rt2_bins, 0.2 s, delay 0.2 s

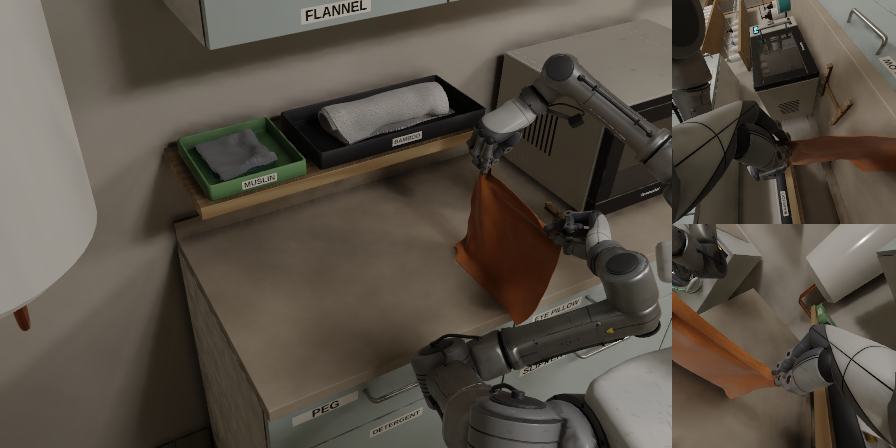R 787 -31 222, 21 17 -96, -23 97 12, 0, tips 18 48 134, 27 55 136, 7 52 137, -12 51 132. L 577 -82 190, 80 48 -37, -57 81 -17, 0, tips 20 -55 130, 26 -63 137, 6 -52 133, -11 -46 60. Base. Camera -330 543 996, 78 -18 -61, -23 -97 -1

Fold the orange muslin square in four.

0 130 119 122 126 126 128 255 128 128 128 128 128 128 128 128 128 128 128 128 130 119 122 128 128 126 255 128 128 128 128 128 128 128 128 128 128 128 128 128 128 128
